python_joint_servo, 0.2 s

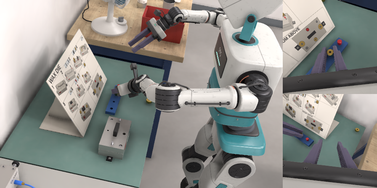R joints -11 70 13 131 -119 55 18, 486 -315 176, 72 26 -64, 34 -94 0, 48. L joints 89 11 -119 90 -142 26 67, 539 -120 46, 45 -58 -68, -80 -61 0, 21. Torso joints 380. Base. Camera 513 1241 1150, -5 -77 -63, -99 -3 13
right.servo_j([-0.198, 1.215, 0.220, 2.281, -2.070, 0.961, 0.306])
right.gripper.move(0.048)
left.servo_j([1.550, 0.194, -2.077, 1.574, -2.479, 0.447, 1.164])
left.gripper.move(0.021)
torso.move(0.380)
base.move(0.000, 0.000, 0.000)

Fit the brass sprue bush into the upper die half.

right.servo_j([-0.199, 1.215, 0.222, 2.282, -2.071, 0.961, 0.306])
left.servo_j([1.573, 0.202, -2.074, 1.594, -2.458, 0.454, 1.157])
left.gripper.move(0.000)
